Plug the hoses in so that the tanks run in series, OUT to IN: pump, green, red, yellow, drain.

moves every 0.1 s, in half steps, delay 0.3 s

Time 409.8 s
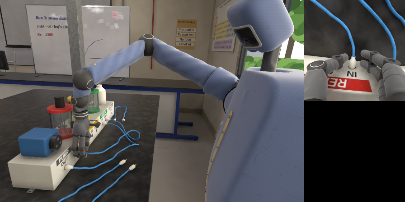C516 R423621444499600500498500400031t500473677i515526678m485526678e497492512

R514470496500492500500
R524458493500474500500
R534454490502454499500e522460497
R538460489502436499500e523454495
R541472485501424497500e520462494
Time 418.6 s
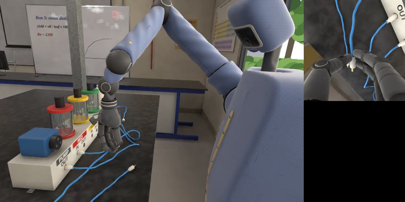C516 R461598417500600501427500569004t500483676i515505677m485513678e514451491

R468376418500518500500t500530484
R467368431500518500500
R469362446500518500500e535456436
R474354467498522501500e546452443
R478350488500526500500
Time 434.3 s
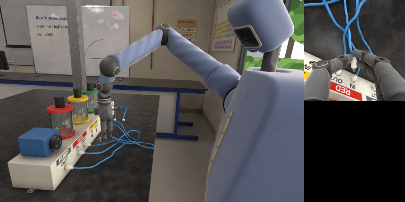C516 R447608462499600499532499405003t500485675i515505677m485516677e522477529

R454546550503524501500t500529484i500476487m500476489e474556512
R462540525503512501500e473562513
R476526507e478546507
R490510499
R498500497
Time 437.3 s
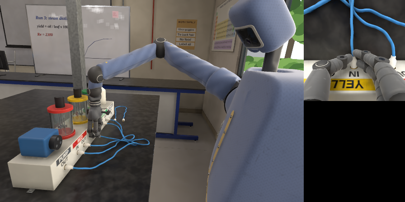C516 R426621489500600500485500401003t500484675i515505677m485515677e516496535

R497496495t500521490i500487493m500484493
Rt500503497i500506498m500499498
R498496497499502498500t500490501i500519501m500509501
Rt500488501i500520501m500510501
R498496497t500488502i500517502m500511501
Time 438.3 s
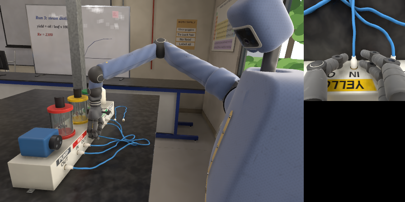C516 R426621489500600499484499401030t500472677i515526678m485524678e517496535

R533440536502480499500e540464514
R543440565501462497500m500497500e560460525
R548450591500448500500m500496500e569466531
R546466606500440500500m500496500e570476533
R542476611502436499500e563484530
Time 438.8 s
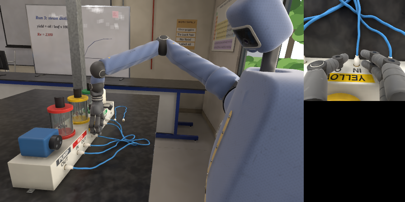C516 R430613493500600500492500400033t500473677i515526678m485530678e523490537

R539484613502434499500e555490526
R534486614502432499500e549490520
R530488614503432498500e539492515
R525488615504434499500e531492511
R525490615503438501500e531514522
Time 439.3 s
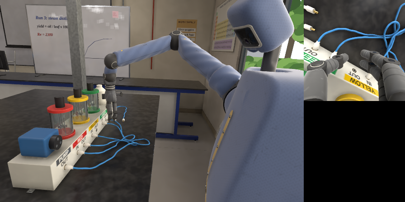C516 R442605522500600499548499412031t500473677i515526678m485526678e543483546

R530494614502442499500e530528528
R529502617502442499500e519518518
R520506618503438501500e504508507
R513514607503440501500e495524511
R508528588503448501500e492556524
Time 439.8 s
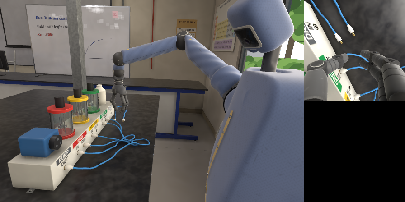C516 R449603555500600499590500456031t500473677i515526678m485526678e555483552

R504536564503462501500e494572530
R505536537503478501500e496564527
R504522514503490501500e497542517
Re493522507
R501496494
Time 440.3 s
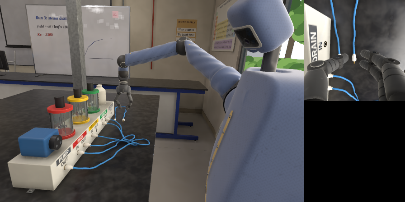C516 R453609583500600499600500505031t500473677i515526678m485526678e556492557

hold
hold
R501504487
R501512476e496526508
R502526467500498500500e497540514
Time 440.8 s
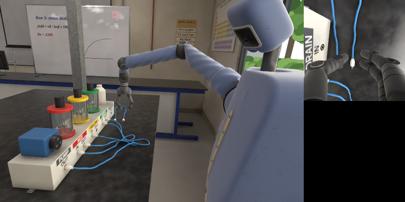C516 R453612585500600500600500509031t500473677i515526678m485526678e557497560

R504540462e493538512
R501548466
R501552476
R502542484500500500500
R503528493
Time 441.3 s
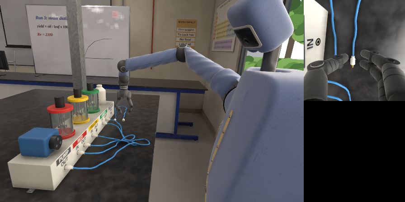C516 R453619579500600500599500510031t500473677i515526678m485526678e558503562

R501512497
R501504497
hold
hold
Rt500505500i500495500m500495500
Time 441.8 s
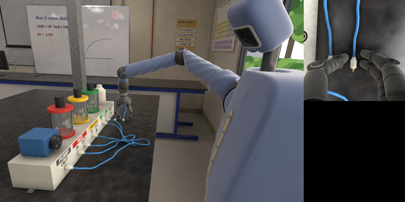C516 R453629576500600500599500510030t500473677i515526678m485526678e556507563

hold
R503502498t500505500i500495500
Rt500505500i500495500m500495500
Rt500505500i500495500m500495500
Rt500505500i500495500m500495500
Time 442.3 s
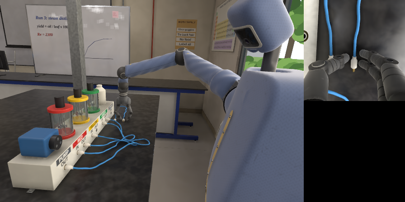C516 R453629576500600500599500510024t500476677i515522678m485522678e556508563

Rt500506500i500495500m500495500
Rt500506500i500495500m500495500
Rt500506500i500495500m500495500
Rt500501499i500495500m500500499
Ri500495500
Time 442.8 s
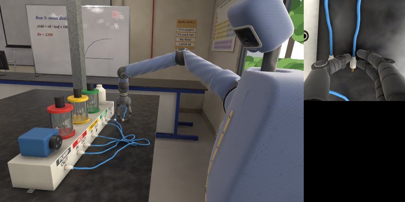C516 R453629575499600500599501510012t500481677i515515678m485516678e557508563

Rt500508497i500496498m500495498
Rt500520492i500488494m500485495
Rt500531485i500480489m500476490
Rt500533482i500477488m500473488
Rm500474488
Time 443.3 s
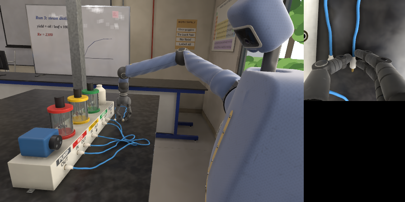C516 R453629576499600500599501510007t500483676i515509678m485515678e557508563

hold
hold
R502486499
R501466497
R495434496500504500500
R491404497500510500500
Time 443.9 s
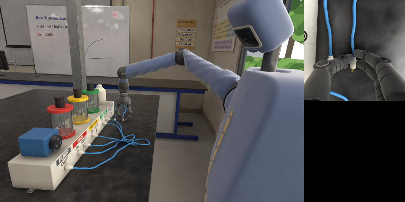C516 R453629576500600500599500510003t500486676i515508677m485514678e557508563

R481380493502518499500e482452476
R476372489502524499500e473444470
R480370477500528500500e476446470
R492374467499528498500
R515382450502526499500
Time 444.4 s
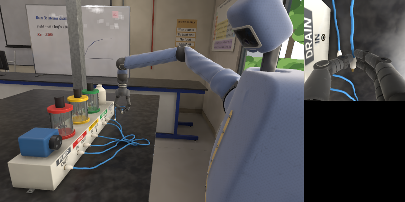C516 R451610576500600500600500502003t500486676i515507677m485515678e557499560

R534394432502524499500e530444483
R548416423500526500500e538440482
R547440422499528498500e535450484
R533474433499536498500e522462486
R519508449499542498500e507482493
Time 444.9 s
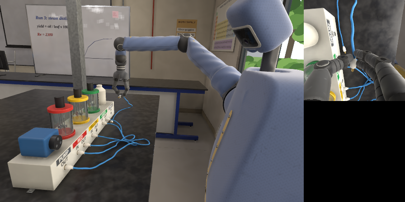C516 R451577565499600501597501477003t500486676i515507677m485515678e561483554

R510540467497546499500e501514509
R510564486497546499500
R522586512500532500500
R535600535500518500500
R541602552e530562538
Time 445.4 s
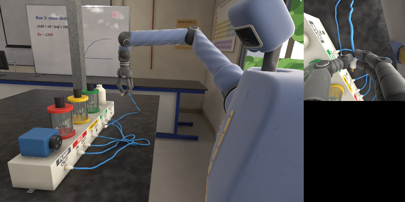C516 R459574549500600501582501443003t500486676i515507677m485515678e567475552

R542598563500504500500e530562535
R526580569501512502500e519566533
R510564570501526502500
R487542564501544502500
R464524555501562502500
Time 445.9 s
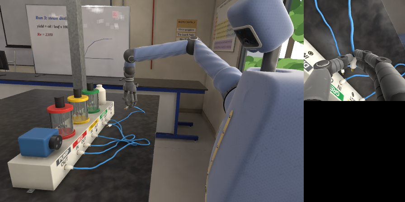C516 R468601560501600500571500430003t500486676i515507677m485515678e573491562

R443514547503572501500
R429512542503576501500e417520483
R423520532501566502500e412524479
R428526521501552502500e416530478
R447526511503530501500
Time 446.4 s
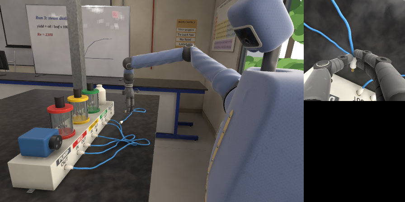C516 R461613578501600500531499405002t500486676i515507676m485515678e566502564

R469518504504512502500
R487506499
R499498496501500502500
hold
hold
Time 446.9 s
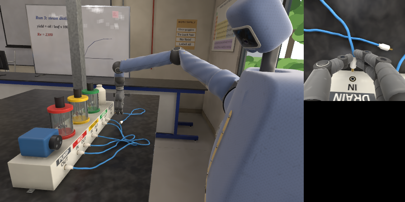C516 R446620584501600500491500400002t500486676i515507676m485515678e548507559

R490498499501496502500
R483498499501494502500
R480496499500494500500
R480494499500496500500
R483494497501498502500
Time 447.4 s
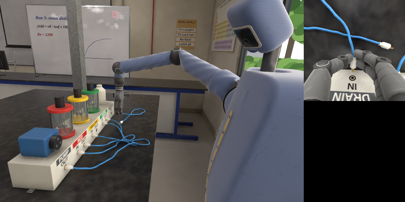C516 R444621585500600501492501400002t500486676i515507676m485515678e548507559

R487496499
R486496500
R482496498
R477496498
R471496500
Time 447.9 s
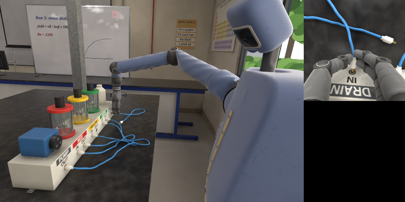C516 R439621585499600501495501400002t500486676i515506676m485515678e543508557

R468496499
R466496499
R468496499
R473496499
R483496499
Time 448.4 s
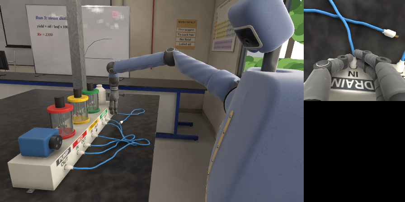C516 R434621586500600500495500400002t500486676i515506676m485515678e536509554

R493496497
R499496496
R502496496
R501496494
hold
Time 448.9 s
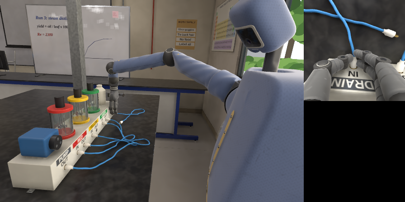C516 R434621586501600500495500400002t500486676i515507676m485515678e536509554

hold
R497496495t500530483i500481490
R497496495t500521489i500489494m500482492
R497496495t500502497i500506499m500498497
Rt500489501i500517502m500509500
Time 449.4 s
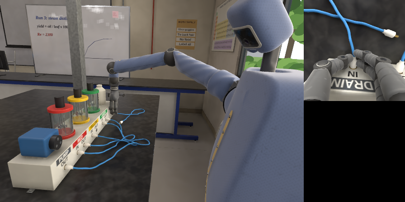C516 R435621586499600501495501400002t500486676i515506676m485515678e538509555

Rt500487501i500519502m500511500
Rt500487502i500515502m500511501
Rt500494501i500506501m500505501
Rt500499500i500501500m500501500
R506496498m500499500
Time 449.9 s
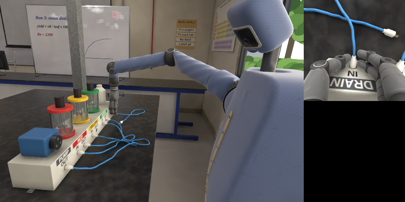C516 R434621585499600501495501400020t500478676i515520677m485521678e538509555

R506494498e492498496
Re489500495
hold
hold
hold
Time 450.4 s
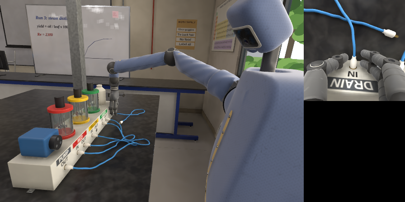C516 R435621586499600501495501400031t500472677i515526678m485526678e538508555

R505486497
R511470495500498500500
R522448493500492500500
R529432490500482500500
R533430485499468498500
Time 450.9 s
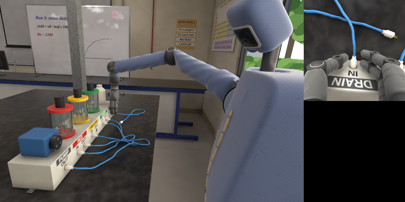C516 R435619586499600501495501400031t500472677i515526678m485526678e539507555

R536440479499452498500
R537454473501438497500e529462497
R540468469501430497500e529464497
R537480461499426498500e530476502
R537492461499426498500e529484505
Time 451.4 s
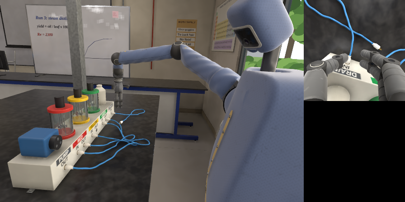C516 R442604583499600500520501402031t500472677i515526678m485526678e548498556

R532508472500428500500e522492505
R527520482500434500500e513502506
R522536490499446498500e508530516
R514546493499460498500e504544521
R509542496500476500500
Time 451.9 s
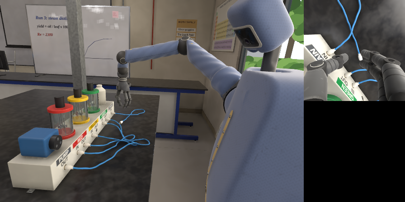C516 R453602574499600500582501443031t500472677i515526678m485526678e559490557

R507526496500490500500
R504508495
R502500496
hold
hold
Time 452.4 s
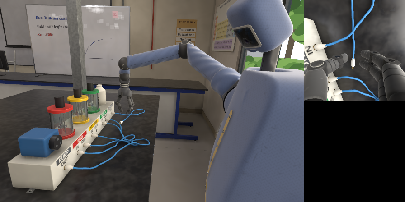C516 R456613573500600500594500467031t500472677i515526678m485526678e561496561

hold
hold
R499496496
R498496497
hold
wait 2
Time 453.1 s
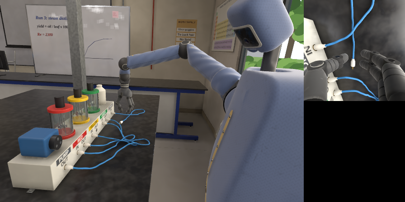C516 R456613573500600500594500467031t500472677i515526678m485526678e561496561

R498504487500498500500
R495512477
R491526468
R489536462503498501500e482544509
R492548467e484552513
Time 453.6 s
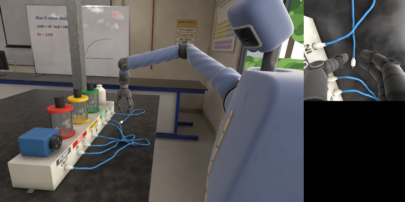C516 R455614571500600499595500468031t500472677i515526678m485526678e560496560

R497554478
R498540487
R500526493
R499512496
R501504497
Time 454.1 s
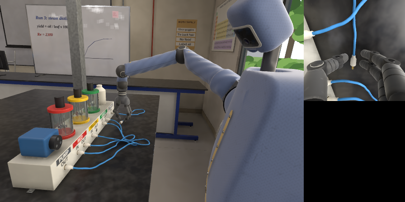C516 R453625564500600501595500469031t500472677i515526678m485526678e557505562

R502502499
hold
R502502499500500500500
hold
Rt500504500i500496500m500497500
Rt500505500i500495500m500496500
hold
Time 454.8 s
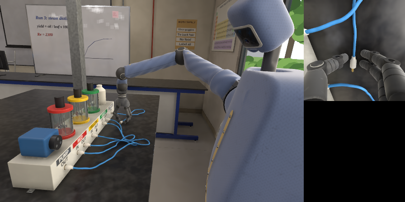C516 R453629564500600500595500469031t500473676i515526678m485525678e556507562

Rt500505500i500495500m500496500
Rt500505500i500495500m500496500
Rt500505500m500496500
Rt500505500i500495500m500496500
R505502497t500505500i500495500m500496500
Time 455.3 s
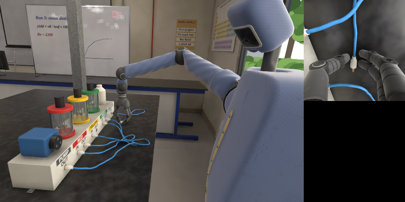C516 R452629564500600500595501469021t500477677i515520678m485521678e556507562

Rt500506500i500495500m500496500
Rt500506500i500495500m500496500
Rt500503499i500495500m500501500
Rt500501499i500495500m500501500
Ri500495500
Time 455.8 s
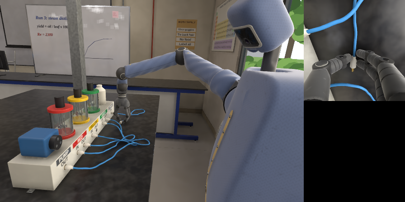C516 R452629564499600501595501469010t500482677i515513678m485516678e556507563

Ri500494500
Rt500501500i500494500
Ri500494500
Rt500513495i500490496m500490497
Rt500525488i500481490m500481492
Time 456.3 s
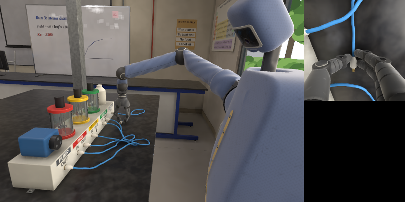C516 R453629564500600500595501468008t500482677i515508679m485517678e556507563

Rt500534481i500474485m500474488
Rt500532482
hold
Ri500476486
hold
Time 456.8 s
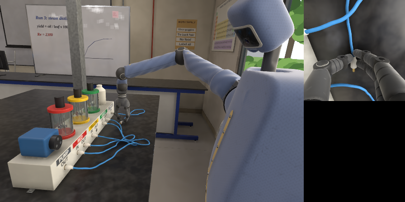C516 R453629564500600500595500468002t500486675i515505678m485515678e556507562

R501498497
R501486497
R501468494
R500438486500506500500t500525487i500480489m500478491
R497418471500512500500t500520491i500484492m500483493e500466488
R492418448500522500500t500515494i500488494m500487495
R485434426500534500500t500514494
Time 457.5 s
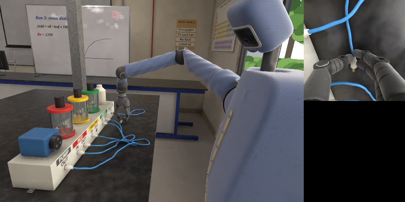C516 R452627564500600500595500469002t500486675i515505678m485515678e556506562

R478456404500546500500t500517492i500486493m500485494
R474474388500554500500t500520491i500484492m500483493e455492479
R472486382500560500500t500523488i500481490m500480491e449496476
R472494382498566501500t500526486i500479488m500478490e445506479
R483500391497570499500t500529484i500477487m500476489e453512483
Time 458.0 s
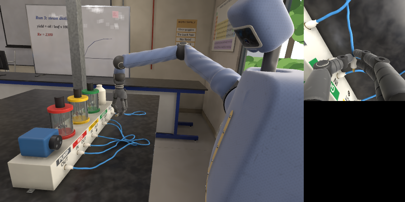C516 R449609547499600500583501444003t500485676i515506678m485516678e555498559

R494502401497572499500t500530483i500476486m500474488e462512486
R502514415498570501500e469496482
R501524432498566501500e473496484
R490538452498552501500i500476487e467520490
R477550469498534501500e461536492
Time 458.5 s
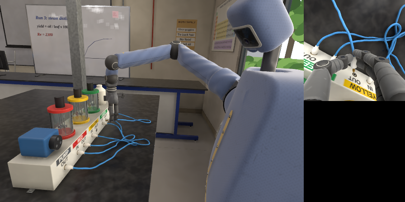C516 R443608517500600501534501406002t500486675i515505678m485515678e542498553

R473544484498518501500t500528485i500477488m500476489
R478528495500508500500t500523488i500482490m500480491
R489512498t500523489i500482491m500481492
Rt500517492i500486493m500485494
Rt500513494i500490495m500488495
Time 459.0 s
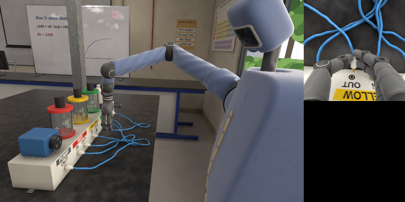C516 R440618506500600501493501400002t500486675i515505678m485515678e533501549

hold
R499496498
R493496500499504498500
R486494500498506494500
R481494500500506493500
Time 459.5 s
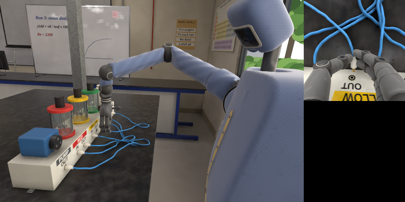C516 R438621506500600501491501400003t500485676i515505678m485516678e531502549

R481496500499506496500
R484496498501504497500
R487496499
R487496499
R483498499
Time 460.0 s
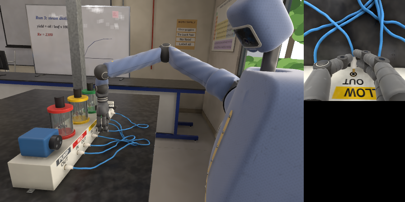C516 R433620507504600499487500401003t500485676i515505678m485516678e526502546

R478498500
R473496499t500516493i500488494m500487495
R468496499t500519492i500486493m500484494e475500480
R462494501t500522489i500483491m500482492
R466494499t500525488i500481490m500479491
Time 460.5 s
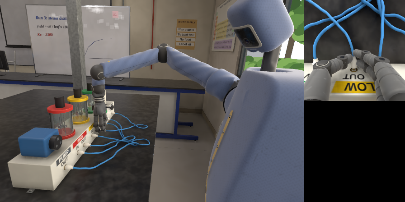C516 R429621507505600500486501401003t500485676i515505678m485516678e522503543

Rt500527485i500478488m500476489
R478494500t500530483i500476487m500474488
R489494498499506498500
R496494498
R502494496
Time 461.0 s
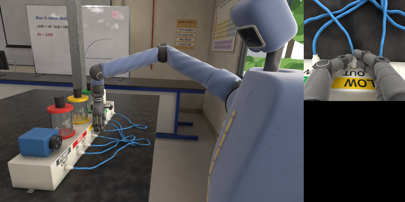C516 R427621508504600500488501401002t500486676i515505678m485516678e520503541

R501494494
hold
hold
R508494495
R520494494
